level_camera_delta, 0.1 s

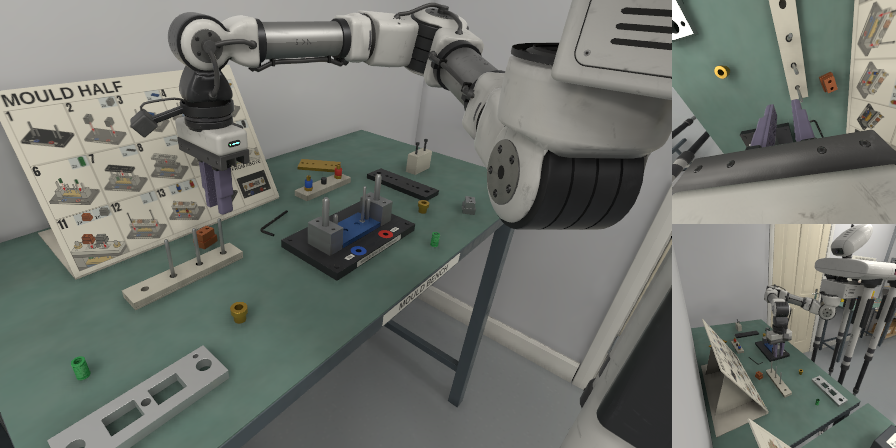R -169 290 550, 0 100 -1, -73 0 68, 22. Base. Camera 418, 2 51 86, 100 -4 0

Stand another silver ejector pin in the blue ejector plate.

R454504475500500501500 B500500500
